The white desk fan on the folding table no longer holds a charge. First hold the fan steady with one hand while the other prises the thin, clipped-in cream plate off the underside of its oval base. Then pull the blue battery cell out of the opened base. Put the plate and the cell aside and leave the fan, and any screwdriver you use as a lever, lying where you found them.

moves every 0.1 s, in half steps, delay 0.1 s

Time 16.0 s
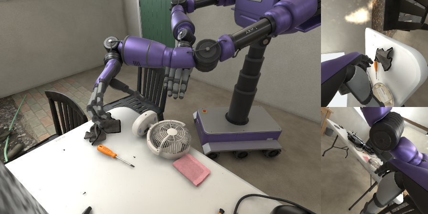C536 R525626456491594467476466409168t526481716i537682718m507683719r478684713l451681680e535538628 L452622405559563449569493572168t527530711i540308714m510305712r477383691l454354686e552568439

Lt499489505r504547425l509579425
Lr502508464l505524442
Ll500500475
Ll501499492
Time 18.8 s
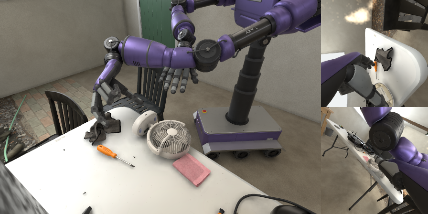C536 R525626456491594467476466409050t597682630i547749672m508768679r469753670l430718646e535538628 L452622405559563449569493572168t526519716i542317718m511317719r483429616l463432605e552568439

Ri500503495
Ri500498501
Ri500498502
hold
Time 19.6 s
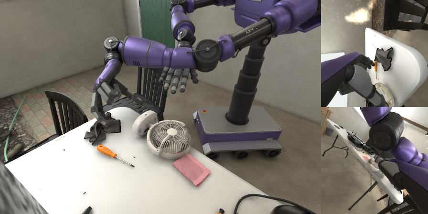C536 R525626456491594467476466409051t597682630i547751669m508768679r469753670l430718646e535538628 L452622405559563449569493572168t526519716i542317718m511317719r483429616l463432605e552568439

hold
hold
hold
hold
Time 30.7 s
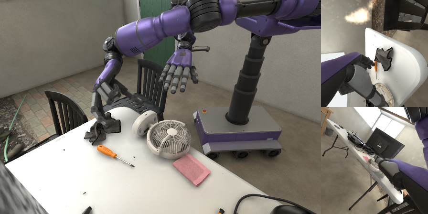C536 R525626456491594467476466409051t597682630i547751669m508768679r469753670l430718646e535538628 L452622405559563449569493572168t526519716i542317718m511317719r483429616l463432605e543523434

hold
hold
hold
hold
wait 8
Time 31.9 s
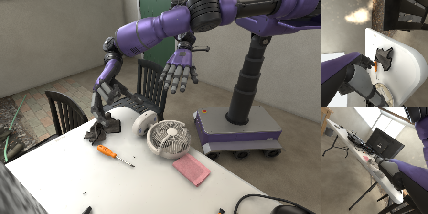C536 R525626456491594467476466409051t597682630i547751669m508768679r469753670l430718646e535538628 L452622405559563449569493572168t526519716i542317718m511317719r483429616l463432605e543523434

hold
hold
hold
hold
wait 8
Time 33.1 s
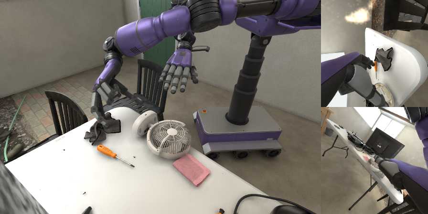C536 R525626456491594467476466409051t597682630i547751669m508768679r469753670l430718646e535538628 L452622405559563449569493572168t526519716i542317718m511317719r483429616l463432605e543523434

hold
hold
hold
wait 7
R492504469503500503500e508512464 L510502498t500490502i500512502m500507500
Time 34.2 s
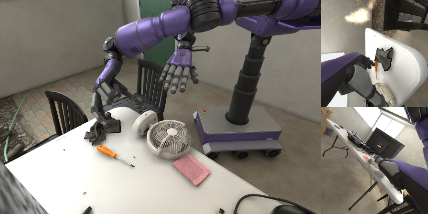C536 R525626456491594467476466409051t597682630i547751669m508768679r469753670l430718646e535538628 L452622405559563449569493572168t526519716i542317718m511317719r483429616l463432605e543523434

R480510438505500504500e517530432 L515506495499500502500t500484502i500517502m500512500
R476516421506500505500e523538416 L518510492500502503500i500514501m500512500
R475512422503502508500e529554419 L518510489500500503500i500510499m500512500
R475510428501504508500e535568427 L515506495t500498500i500510499m500512500
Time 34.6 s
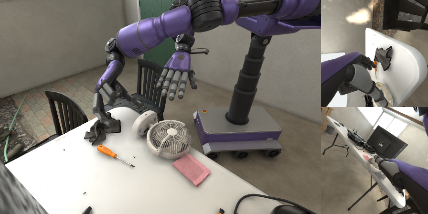C536 R521629443490595472477470407051t597682630i547751669m508768679r469753670l430718646e539542612 L454624404557564448570495571145t526504718i542335720m511330719r483429616l463432605e545522428

R473506428499504510500e541576429 L514504496500498500500i500511500m500512500
R473512428499502510500e546580426 L514508493499500502500t500514498i500506500m500511500
R477518426498502509500e553576427 L515510492t500498500i500504500m500502500r500500499l500500499
R482522439e548560436 L514508493t500478501i499509500m500506499r500500496l501499496
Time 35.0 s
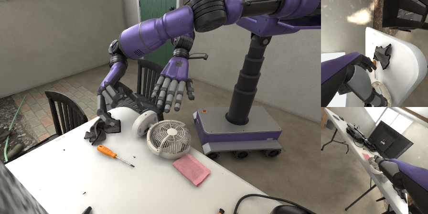C536 R515632428488596476478474406051t597682630i547751669m508768679r469753670l430718646e548553594 L456627403555565448571497571138t526510718i542347719m511345719r483429616l463432605e546521425

R487522454 L515506495500498500500t500493500i500500501m500502500r500500501l501500500
R491520468 L517508496499500502500t500496499i500497500r500500502
R496516478e525538477 L515508495i500498500m500502500r500500502
R499508489e519532487 L510502495500500500500t501480501i499510500m500510499r500499496l500499497
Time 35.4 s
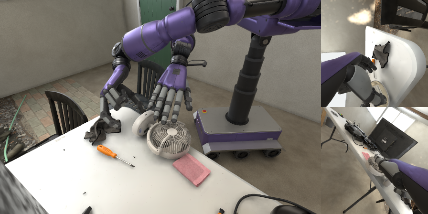C536 R512637419487596476478474406051t597682630i547751669m508768679r469753670l430718646e554557585 L459629402554565447571499570122t527496718i541348720m511347719r483430615l463432604e547521422

Lt500499500i500499500m500499500r499500500l500499500
Lt499499499r500500501l500500501
Lt499504499
Lr500500501
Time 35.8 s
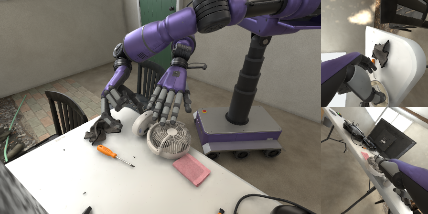C536 R511638418485595474477471407051t597682630i547751669m508768679r469753670l430718646e554559586 L459629401554565447571498571115t526489718i541348720m511348719r483429615l463431604e547521422

hold
R506496502
L504496501
R506498502
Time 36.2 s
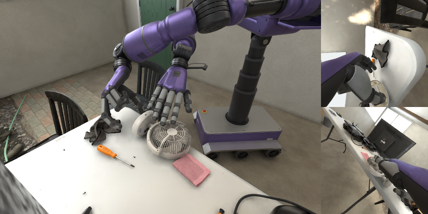C536 R512638418485595474478471407051t597682630i547751669m508768679r469753670l430718646e554559586 L459629401554565447571498571115t526489718i541348720m511347719r483429616l463432605e547521421

hold
R506498502
hold
R506506502
R505520504
R506528505502500501500
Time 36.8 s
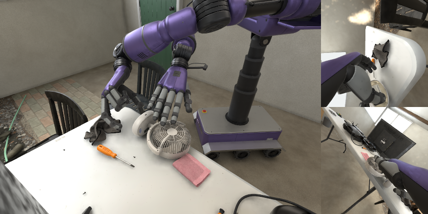C536 R512639418485595474478471407051t597682630i547751669m508768679r469753670l430718646e555560586 L459629401554565447571498571115t526489718i541348720m511347719r483429616l463432605e547521421

R506524508503500500500
R509516511504500498500
R508516515507500498500 L503496500
R508518518510500498500m501497504
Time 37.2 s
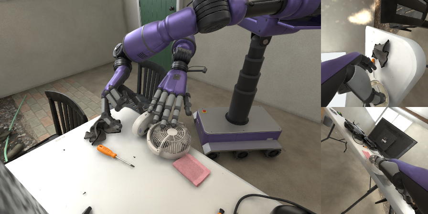C536 R512643419485595474477471407054t597682630i547752668m507772674r469753670l430718646e555562586 L459629401554565447571498571115t526489718i541348720m511347719r483429616l463432605e547521421

R507520519513500498500m501495506
R505522518514500499500i500496504m502493509l500498502
R504522517515500498500i500495505m502491511
R505524515i501494506
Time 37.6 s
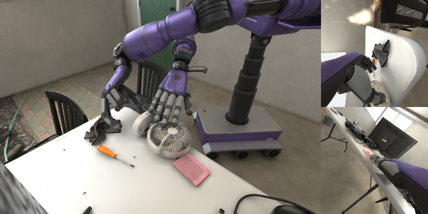C536 R513643421484595474477471407056t597682630i546754666m506775671r469753670l430717647e554563588 L459629401554565447571498571115t526489718i541348720m511347719r483429616l463432605e547521422

Ri501495506m503490512l500499501
R501524511i501495506m503489513l500499500
Ri501495506m504488514
Ri501495506m504487515l501499499
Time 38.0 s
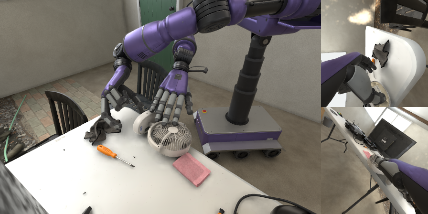C536 R514643421485595473477470407054t597682630i546752668m506773672r469753670l429715649e554564590 L459629401554565447571498571115t526489718i541348720m511347719r483429616l463432605e547521421

R493530508m505486516l501501497
R489538504517500502500m506485517l501502496
R485544502516500503500i502495506m506484518l501499498e531510453
R485550502514500505500i502494507m506483518l500501497e531512453
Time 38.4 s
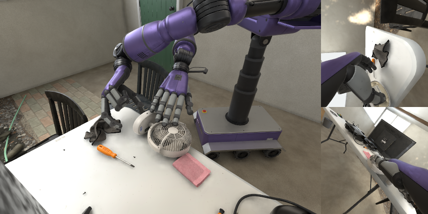C536 R514645420484594470478467408054t597682630i546753667m506773673r469753670l430717645e556567590 L459629401554565447571498571115t526489718i541348720m511347719r483429616l463432605e547521421

R488552505517500505500m504483518e527498451
R492550506519500503500i500493509m504482519l500499501e519484451
R491546511i500492509m504481519e516472448
Ri501492509m505481520l500497504
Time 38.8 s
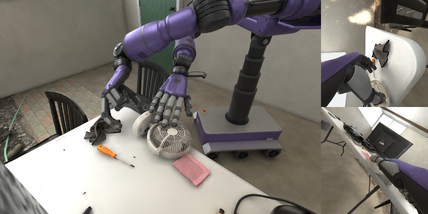C536 R513648418484592464478461411054t597682630i546753667m507771675r469753670l430719641e557571591 L459628402554565447571498571115t526489718i541348720m511347719r483429616l463432605e547521421

R484538512i503493508m505480520l501496506
Ri503492509m506480520l501496507
Ri504492509m507479521
Rl502495508
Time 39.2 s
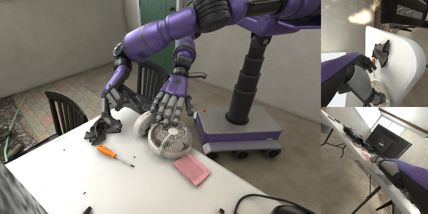C536 R515648417486591462478460411053t597682630i545752669m506770676r469753670l428719642e557572591 L459629402554565447571498571115t526489718i541348720m511347719r483429616l463432605e547521422

Ri505492508m507479521
R467540514533502511500i505492508 L505500497499500502500
R461540517l503493510e517462435 L512500495497500503500
R457540518i505493507m506480520l503492511e518468436 L517500493497500503500
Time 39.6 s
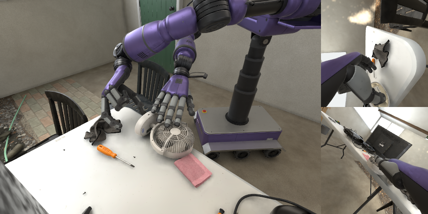C536 R516647417486591461478459411051t597682630i546750670m507769678r469753670l429720643e557572591 L460628402554565447571499571115t526489718i541348720m511347719r483429616l463432605e547521421

R454540519i504494507l503490513e520468435 L517500493497500503500
Ri503495506l502489513e518464434 L517502493497498503500
Rl502489512 L517502493497498503500
Ri502496504m503482517 L515502495
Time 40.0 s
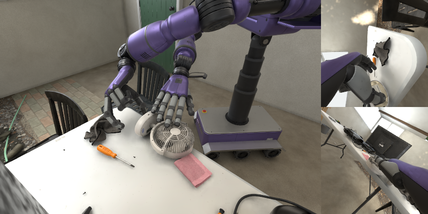C536 R515647417485591461479459411049t597682630i548749672m510767680r469753670l431717647e559575592 L463629400551566445571504570115t526489718i541348720m511347719r483429616l463432605e549519417

Rm503483516
Ri501497503m502483516
Rm501483516l500490511 L498500499
Ri500498503m500483516l499489512
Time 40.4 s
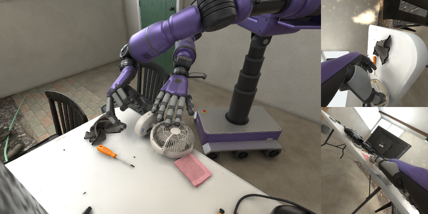C536 R515647417484591461480458412050t597682630i549749671m511767680r469753670l432717647e558575592 L464629400551566445571504570115t526489718i541348720m511347719r483429616l463432605e549519416

Rm500484516l499488512 L501500498500500500500
Ri499497503 L501502498
Ri499498501m500484517l499487513 L504502495499498502500
Rl499487514 L508504491499494502500
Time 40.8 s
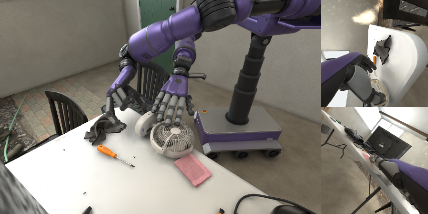C536 R515648418484591461480458411051t597682630i548750671m510768679r469753670l431717646e558575592 L464628400551566445571504571115t526489718i541348720m511347719r483429616l463432605e549519416

Ri500498502m500484516l500486514 L511504491497494500500
Ri500498503l500486515 L511504491498496499500
Rm500484515l500485515 L509502492
Rl500485515 L507502492
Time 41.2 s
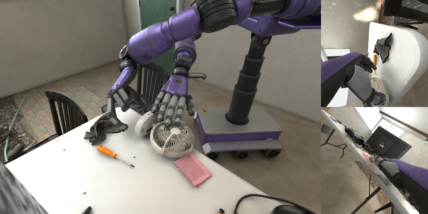C536 R515648418484591461481458411051t597682630i547751670m508768679r469753670l430717646e558575592 L466629399553565446568506573115t526489718i541348720m511347719r483429616l463432605e549520416

Ri500498502l500485516 L505502494
Rl500485516 L507504495
Rl501484516 L508502494
Ri500498502l501483517 L507502492
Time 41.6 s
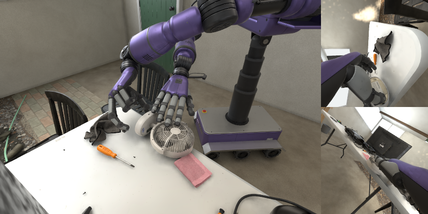C536 R515648418484591461481458411051t597682630i547751670m508768678r469753670l430717646e558575592 L468629398553565446568506573115t526489718i541348720m511347719r483429616l463432605e550520414

L504502493
Rm500485516l501482517 L505504494
R503502500500500500500l501482518e499490492 L501502498500500500500
Rl501481518 Lt499499500
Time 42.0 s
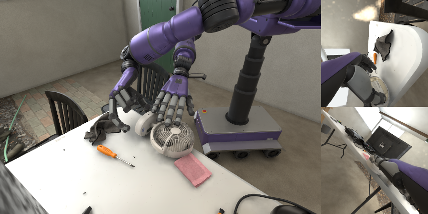C536 R516647418484590459481456412050t597682630i547750671m507766681r469753670l429715649e558579597 L468629397553565446568505573116t527489718i541348720m511347719r483429616l463432605e550520414

Ri500501499m500498502l503487511
Ri500502498m500510490l499489510
Rm500511489l498490508
Rm500509490l498491507 Lt500501500
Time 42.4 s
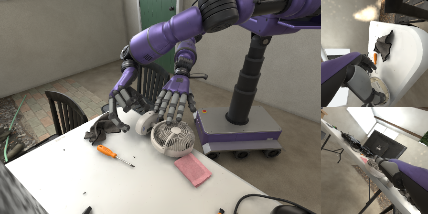C536 R517645416486588454478452415046t597682630i547750670m508759689r469753670l432706658e560580595 L468629397553565446568506573115t526488718i541348720m511347719r483429616l463432605e550519414

Rm500505494l498495504
Rl498494505
Rl497495504
Rl497497503
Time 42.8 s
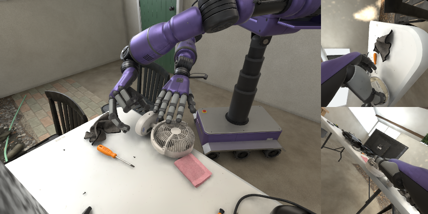C536 R516646416484588456479454414051t597682630i547751670m508768679r469753670l432707657e560579594 L468629397553565446568506573115t526488718i541348720m511347719r483429616l463432605e550520414

Rl497498502
Rl497499501
Rl497500500 Lt499501499
Rl497501499
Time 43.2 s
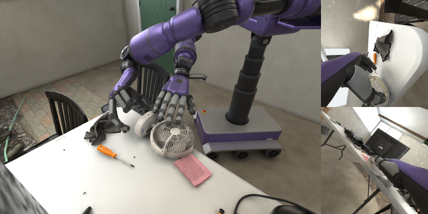C536 R515647417482589458482455413051t597682630i547751670m508768678r469753670l431710655e559577594 L468629397553565446568506573115t527488718i541348720m511347719r483429616l463432605e550520414

Rl497501499 Lt499502500
Rl498500500
Rl498499500
R506506505l498500500
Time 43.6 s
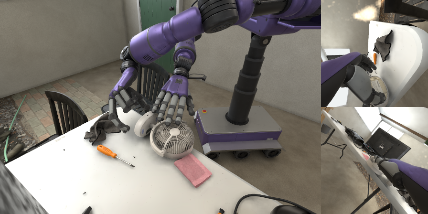C536 R514647417482589459482456412052t597682630i547751669m508768678r469753670l430714651e559576593 L468629397553565446568506573115t526488718i541348720m511347719r483429616l463432605e550520414

R500510506508502497500l499500499 L501500498
R493514508513504498500 L500500500
R491518508515504498500l499500500 L500500503
R489522509517504499500i499498503l499499502 L502500501499498502500
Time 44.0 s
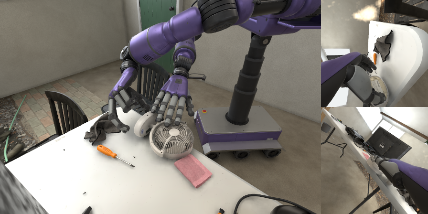C536 R513648417480591462482459411053t597682630i548753667m508770677r469753670l430716648e558574591 L468629397553565446568505573115t526489718i541348720m511347719r483429616l463432605e550520414

R488524511517504499500i498496505m500498502l499497503 L503496497493492508500
R488526511520504499500i498494507m500497504 L507492492487484512500
R488528514521506497500m500496505 L509490489484480515500
R488530514522508496500i498492510m500495506l499496504e513478455 L509490489483480514500t501502500
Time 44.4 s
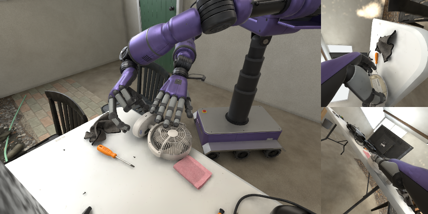C536 R511648418478591464484461410055t597682630i548756664m508771675r469753670l430716647e558572590 L468628397553566446562512577115t526488718i541348720m511347719r483429616l463432605e549521416

R487532512i498491511e515482455 L507492492488486508500
R488532514i497490512m500494507l500496505e514478454 Lt501500500
Ri498489513m500493508 Lt500499500
Ri498488514m500492508 L501500498
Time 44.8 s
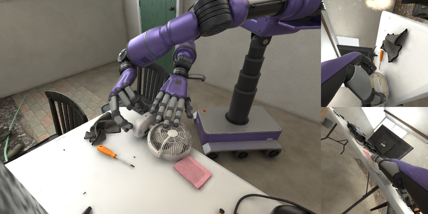C536 R511648418477591464484460410055t597682630i547756663m507771675r469753670l429716647e558573590 L469627395554565447553523582116t526490718i541348720m511347719r483429616l463432605e548524420

Ri497487514m500492509l500496505
Ri497487514
Ri497487514m500492509 L501502498
Ri497487514 L500504497
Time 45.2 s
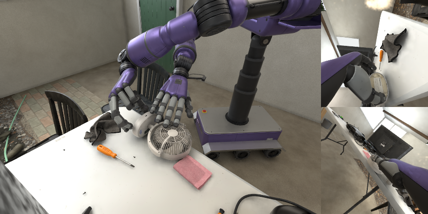C536 R512648417478591464483460410053t597682630i547753667m507769677r469753670l429715649e558573591 L469626395554565447553523582116t526489718i541348720m511347719r483429616l463432605e548524420

Ri497487514l501496504
Ri497487514m500493508
Ri497487514m500493508l502495505
Ri497487514
